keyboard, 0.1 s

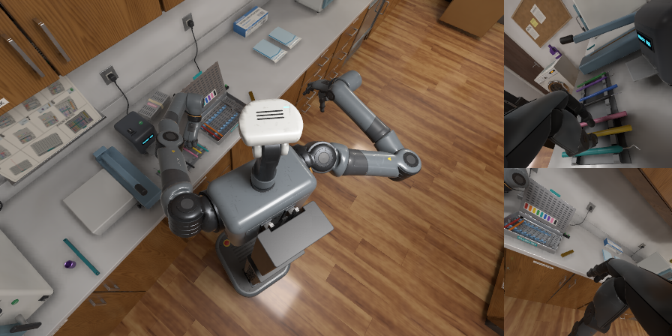R 324 873 778, 0 100 0, -52 0 85, 96, tips 17 -13 122, 29 106 123, 6 107 125, -18 107 121. L -258 1077 657, -3 100 -4, 20 4 98, 3, tips 17 -32 124, 25 -60 125, 6 -44 75, -13 -40 67. Base. Camera 1121, 4 90 44, 100 -4 0

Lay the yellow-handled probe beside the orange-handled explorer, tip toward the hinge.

-
